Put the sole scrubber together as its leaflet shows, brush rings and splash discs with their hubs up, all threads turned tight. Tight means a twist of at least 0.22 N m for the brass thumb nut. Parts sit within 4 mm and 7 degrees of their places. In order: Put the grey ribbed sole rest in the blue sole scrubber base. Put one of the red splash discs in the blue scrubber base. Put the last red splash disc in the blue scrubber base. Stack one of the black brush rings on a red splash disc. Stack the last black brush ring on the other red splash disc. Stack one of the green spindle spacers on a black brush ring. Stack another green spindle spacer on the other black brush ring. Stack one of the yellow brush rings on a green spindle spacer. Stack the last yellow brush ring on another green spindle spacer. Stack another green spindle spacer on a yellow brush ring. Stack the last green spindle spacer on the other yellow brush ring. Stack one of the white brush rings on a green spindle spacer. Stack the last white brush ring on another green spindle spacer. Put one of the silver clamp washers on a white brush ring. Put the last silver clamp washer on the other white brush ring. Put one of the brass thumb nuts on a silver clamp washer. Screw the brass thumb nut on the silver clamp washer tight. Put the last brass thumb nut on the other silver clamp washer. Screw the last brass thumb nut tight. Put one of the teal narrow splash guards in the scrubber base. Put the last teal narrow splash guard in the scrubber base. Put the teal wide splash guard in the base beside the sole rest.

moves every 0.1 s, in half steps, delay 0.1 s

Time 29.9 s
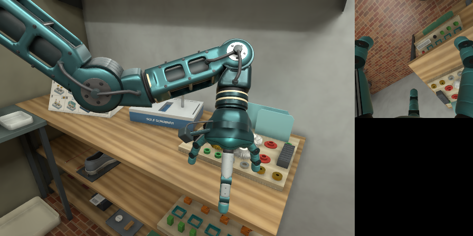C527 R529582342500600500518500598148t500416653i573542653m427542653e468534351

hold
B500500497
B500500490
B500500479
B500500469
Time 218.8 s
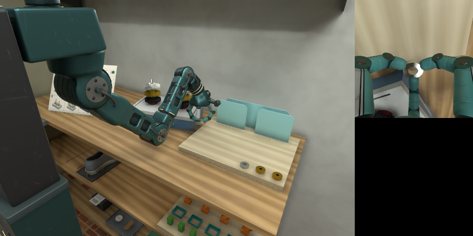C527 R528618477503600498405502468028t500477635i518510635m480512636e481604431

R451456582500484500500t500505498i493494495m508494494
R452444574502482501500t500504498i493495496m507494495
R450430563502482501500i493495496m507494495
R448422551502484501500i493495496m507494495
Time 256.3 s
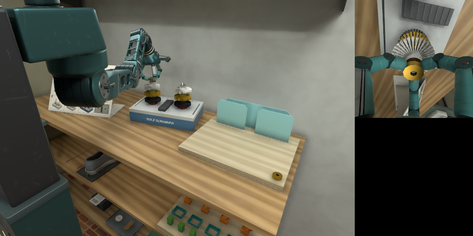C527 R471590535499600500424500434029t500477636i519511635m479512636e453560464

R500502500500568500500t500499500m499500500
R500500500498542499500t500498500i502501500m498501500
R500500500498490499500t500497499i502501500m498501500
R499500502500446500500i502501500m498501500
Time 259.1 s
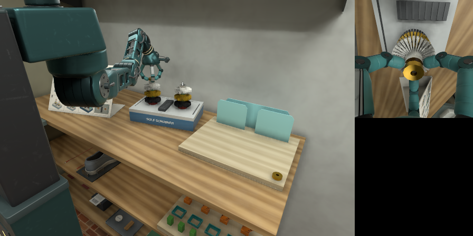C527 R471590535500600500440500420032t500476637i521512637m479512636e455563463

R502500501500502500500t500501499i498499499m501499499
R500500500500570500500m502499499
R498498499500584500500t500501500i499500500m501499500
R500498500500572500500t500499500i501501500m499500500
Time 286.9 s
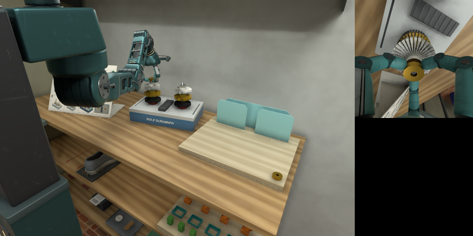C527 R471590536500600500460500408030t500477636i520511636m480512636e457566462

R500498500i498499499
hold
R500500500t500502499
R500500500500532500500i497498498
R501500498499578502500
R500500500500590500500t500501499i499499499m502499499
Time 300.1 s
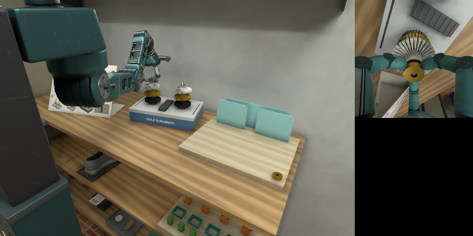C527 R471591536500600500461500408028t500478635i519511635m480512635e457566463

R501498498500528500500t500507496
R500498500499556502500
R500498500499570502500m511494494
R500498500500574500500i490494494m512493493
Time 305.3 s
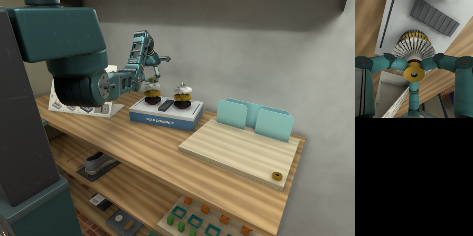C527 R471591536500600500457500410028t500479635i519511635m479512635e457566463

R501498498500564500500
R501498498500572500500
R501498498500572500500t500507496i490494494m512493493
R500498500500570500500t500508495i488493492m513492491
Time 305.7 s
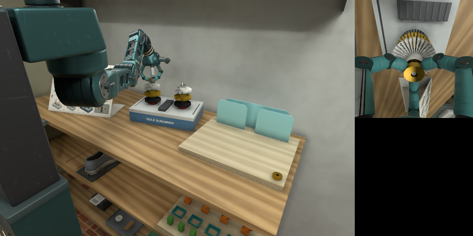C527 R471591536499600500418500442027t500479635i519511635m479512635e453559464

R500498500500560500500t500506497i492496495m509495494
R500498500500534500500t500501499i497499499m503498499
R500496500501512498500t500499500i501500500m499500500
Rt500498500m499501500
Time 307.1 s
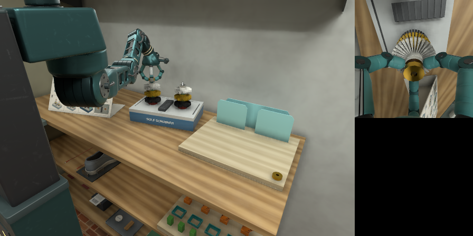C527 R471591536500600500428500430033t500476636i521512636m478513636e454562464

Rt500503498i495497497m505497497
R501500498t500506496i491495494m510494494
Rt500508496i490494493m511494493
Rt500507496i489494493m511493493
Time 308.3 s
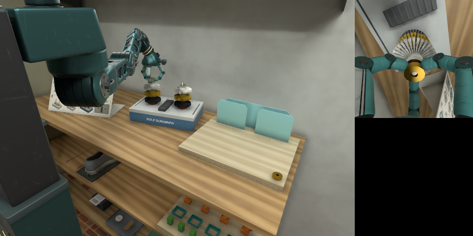C527 R471591536500600500405500468027t500480634i519511635m480512635e451549466

hold
Rt500506497i489494494m511494493
Rt500505497i490495494
hold
R500496500m511494493
hold
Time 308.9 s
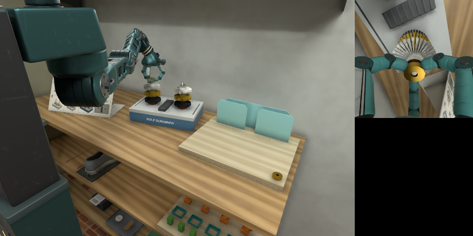C527 R471591536500600500405500468027t500479635i519511635m480512635e451548466

hold
Rt500504498i493496496m507496496
Rt500501499i498499499m502499499
Rt500499500i501500500m499500500
Rt500498500
Rt500498500i501501500m499501500
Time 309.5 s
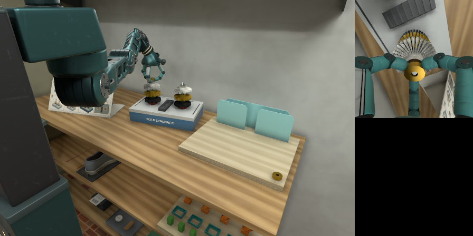C527 R471590536500600500405500468030t500478635i521512636m479512636e451548466

Rt500497499i502501499m498501499
Rt500497500i502501499m497501499
hold
Rt500498501m499500501
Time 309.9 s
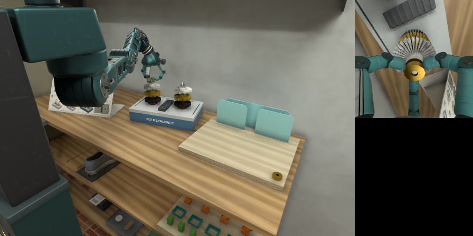C527 R471590536500600500405500468036t500475635i523513635m476514635e451548466

Rt500498501i501501501
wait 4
R498502499
hold
R500502500
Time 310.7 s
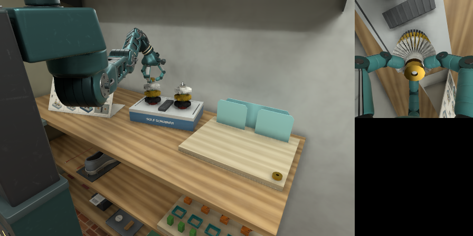C527 R471591536500600500405500468038t500473636i524514636m476514636e451548466

hold
hold
hold
R500500500500496500500
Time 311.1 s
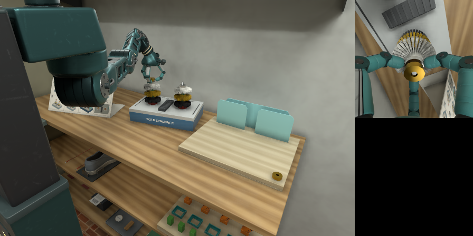C527 R471591536500600500405500468038t500473636i524514636m476514636e451548466

R500500500500470500500
R500502500500442500500
R501502498500430500500t500502500i498499500m502499500
R503500499500414500500t500505500i496498500m504498500
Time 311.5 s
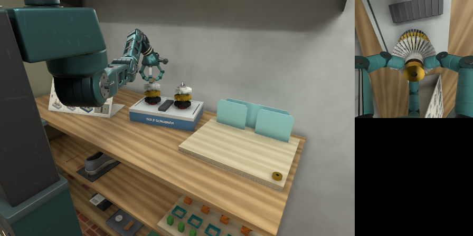C527 R471591536500600500423500437037t500473636i523514636m476514636e453560464

R503500499500404500500
R502498501502434501500t500503499i496498498m504498498
Rt500505497i492495495m509495495
R500500500500496500500t500506496i491495494m511494493
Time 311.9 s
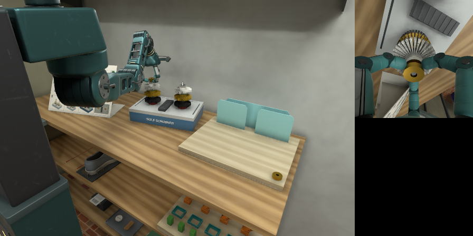C527 R471591536500600501460501408030t500477636i519511635m479512636e457566462

Rt500505497i493496496m509495494
Rt500506497i492495495m511494493
R500498500499504502500i491495495
R500498500499528502500
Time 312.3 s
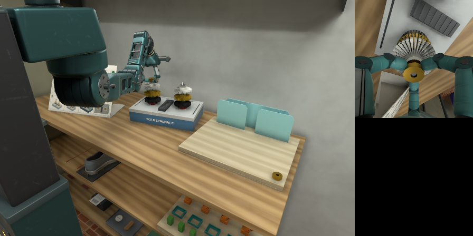C527 R471591536500600500459500409028t500478635i519511635m480512636e457566462

R500498500500556500500
R500498500500570500500
R500498500500574500500t500508495i490494493m513493491
R500498500500572500500t500509495i488493492m514492490
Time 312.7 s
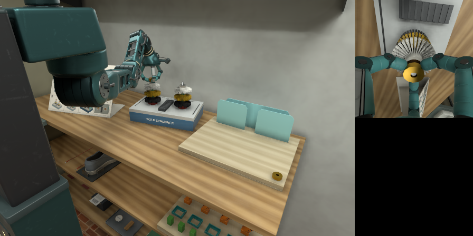C527 R471591536499600500422500438027t500478635i518511635m480512636e453560464

R500498500498568499500t500509495
R500496500499546497500t500504498i494497497m507496496
R500496500501518498500t500499500i500500501m500500501
R500498500500504500500t500498500i501501500m499501500
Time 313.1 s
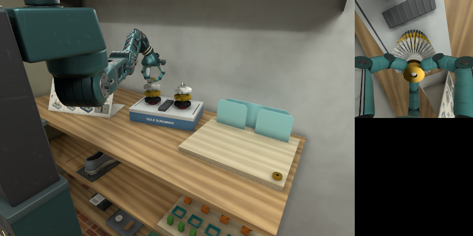C527 R471591535500600500405500468028t500478635i519511635m480512636e451549466

Rt500498500i501501500m498501500
Rt500498499i502501499m498501499
R500500500
Rt500498500
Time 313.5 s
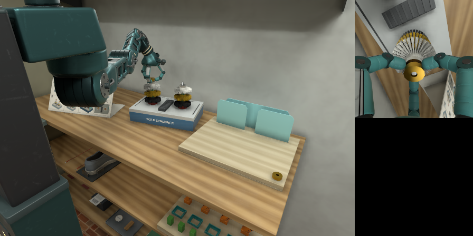C527 R471591536500600500405500468034t500475635i521512635m477513636e451548466

hold
R500500500500478500500
R500500500500450500500t500499501i501501501m500500501
R500502500500434500500t500500502i501501502
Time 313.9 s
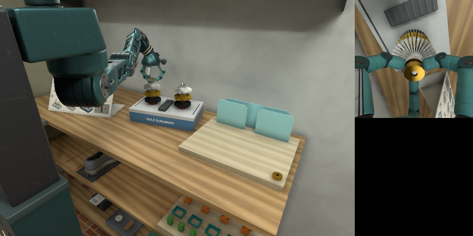C527 R471591536500600500413500451035t500474635i522512635m477513636e452555465

R501502498500418500500t500504502i498499502m503498501
R503500499499404502500t500502500i499499500m502499499
R502498501500422500500t500506497i492495496m508495496
R502498501502464501500t500500499i499499499m501499499
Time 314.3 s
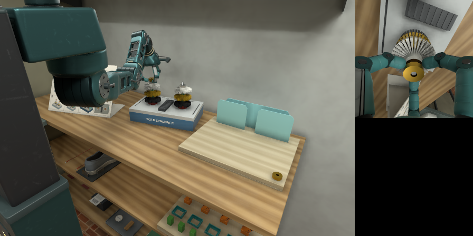C527 R471591536500600500457500410031t500476636i520512636m479512636e456565463

Rt500503499i495497498m505497498
Rt500505498i493496496m507496496
Rt500508495i489493493m511494493
Rt500509495i488493492m512493493
R501500498500520500500i488493492
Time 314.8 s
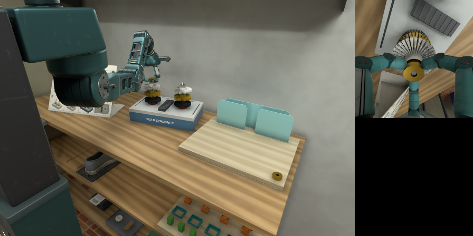C527 R471591536500600500460500408028t500478635i519511635m480511635e457566462

R501500498500550500500
R500498500500568500500i488493493
R500498500498572499500t500507496i489494494m511494494
R500498500498572499500
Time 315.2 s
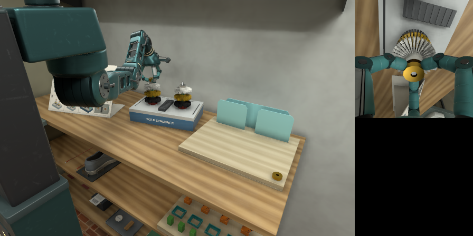C527 R471591536500600500429500430027t500478635i519511635m481511635e453560464

R500500500500568500500t500509495i487492492m512493492
R500500500500554500500t500505498i492495496m507496496
R500498500500528500500t500501500i499499500m501500500
Rt500499500i501500500m499500500
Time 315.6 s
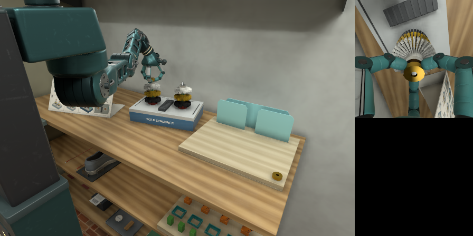C527 R471591536500600500405500467028t500478636i519511636m481511635e451548466

Rt500498500i501501500m499501500
Rt500498499i501501499m499501499
Rt500497499i502501499m498501499
hold
Rt500499500
R500500500500486500500m499500501
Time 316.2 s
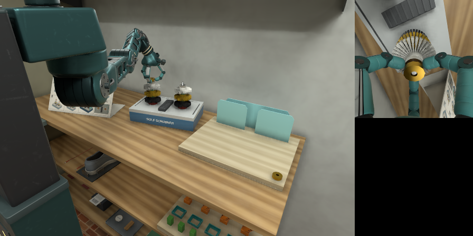C527 R471591536500600500405500468035t500474635i522513635m478513635e451548466

R500500500500460500500t500499501i501500501
R501502498500440500500t500504501i497498501m503498501
R503502499500432500500
R503500499500444500500t500502500i499499500m502499500
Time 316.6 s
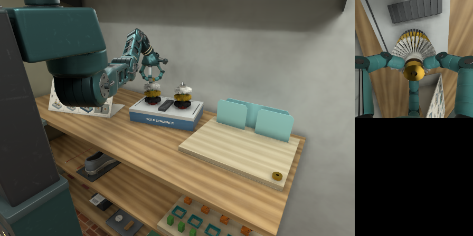C527 R471591536500600500421500439033t500475636i522513636m478513636e453561464

R503500499500472500500t500504497i494497496m506496496
R500500500t500506496i491495494m510494493
Rt500505497i494496496m508496495
Rt500506497i492495495m510494494
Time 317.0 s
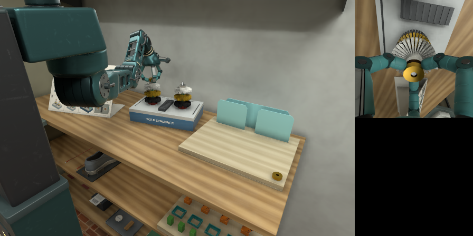C527 R471591536500600500434500425028t500478635i519511635m480512635e454563464

Rt500507497i491495495
R500498500500514500500m511494494
R500498500500540500500
R500498500500560500500t500507496m511494493
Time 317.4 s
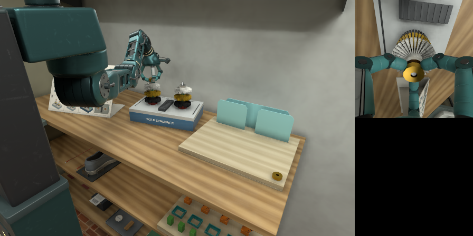C527 R471591536500600500424500435028t500478635i519511635m480512635e453560464

R500498500500566500500
R500498500500556500500
R500498500501530498500t500508496i489494493m512493492
Rt500509495i488493492m514492491
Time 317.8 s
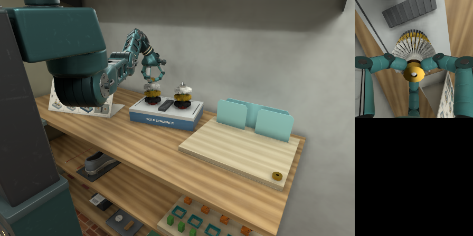C527 R471591535500600500405500468027t500478635i519511635m480511635e451549466

R500498500500500500500t500508496i490494494m512493492
Rt500509494i488493492m514492490
Rt500506497i492496496m509495495
Rt500501499i498499499m502499499
Rt500499500i501500500m499500500
Rt500498500i501501500m499501500
Rt500498500i501501500m499501500
Rt500498500i502501500m498501500
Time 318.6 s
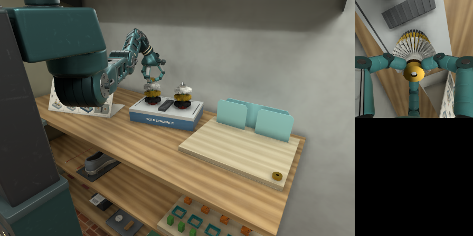C527 R471591536500600500405500468032t500476636i521512636m478513636e451549466

R500500500t500498499i502501499m498501499
Rt500498500
Ri501501500m499500500
Rt500498501i501501501
hold
Rt500499501i501501501
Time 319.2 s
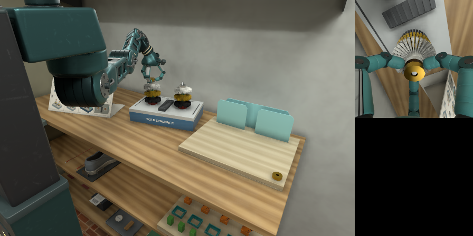C527 R471591536500600500405500468038t500472636i523513636m476514636e451549466

hold
Rm499500501
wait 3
R500500500500490500500
R500500500500462500500
R500500500500438500500
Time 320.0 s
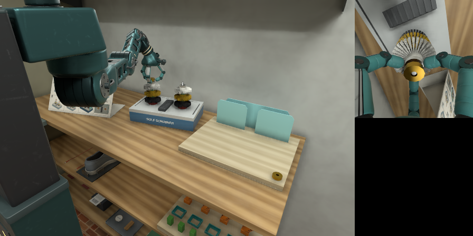C527 R471591536500600500410500456038t500472636i523514636m476514637e451554465

R503500499500424500500t500504500i497498501m504498500
R503500499500410500500t500505500i496498501m505497500
R501500498500410500500t500502500i498499500m502499500
R502498501502446501500t500504498i495497497m505497497
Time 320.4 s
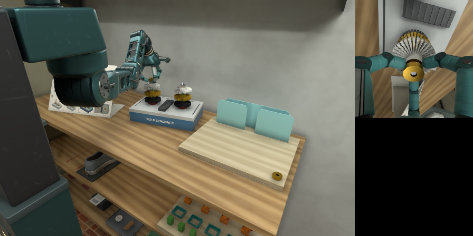C527 R471591536500600500454500411032t500476637i521512637m479512637e456566463

Rt500507495i491495493m510494493
R500500500i490494494
R500498500500500500500i491495494
Rt500506497i490494494m510494494
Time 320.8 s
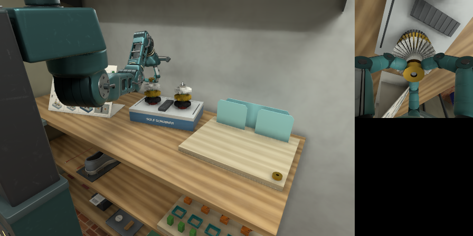C527 R471591536500600500460500408028t500478635i519511635m480511635e457566462

R500498500500510500500m511494493
R500498500500538500500
R500498500500562500500
R500498500500572500500t500507497i490494494
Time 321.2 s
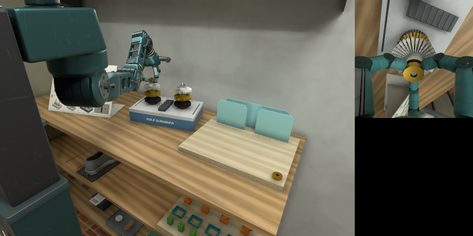C527 R471591536500600500438500421028t500478635i519511635m481511635e454564463

R500498500500572500500t500508496i488493493m512493492
R500498500500570500500t500509495i487492491m514492491
R500498500500564500500t500507496i489494493m511494493
R500498500500538500500t500502499i496498498m504498498
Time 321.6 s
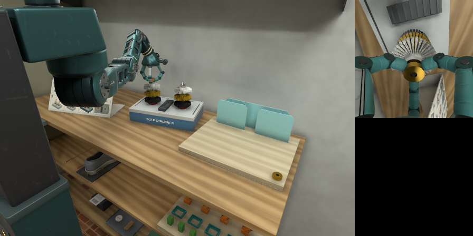C527 R471591536500600500407500463027t500478635i519511635m481511635e451552465

R500496500500512500500t500499500i501500500m499500500
R500498500500502500500t500498500m499501500
Rt500498500i501501500m498501500
Rt500498500i502501500
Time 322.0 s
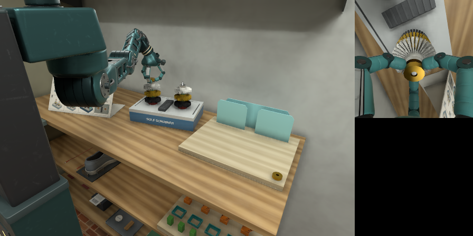C527 R471591536500600501405500468033t500476635i522512636m478512636e451549466

Rt500498500m498501500
Ri501501499
R500500500500494500500i501500500
R500500500500470500500t500499500
R501500498498444499500t500499501
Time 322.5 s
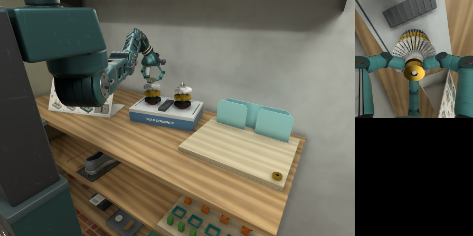C527 R471591536500600501409500459036t500474635i523513635m477513636e451553465

R503502499498430499500t500502501i499500501m502499500
R503500499499414502500t500501500i499500500m501499499
R501500498501404503500t500505498i494496497m507496497
R502500501502434501500t500503500i497498500m503498500
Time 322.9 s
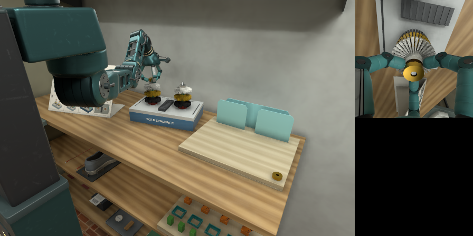C527 R471591536500600500451500413032t500476635i522512635m479512635e456565463

R502500501t500503499i495497498m505497498
R502500501500496500500t500506497i491495495m510494494
Rt500508495i488493492m513492491
Rt500506496i490494493m511494493
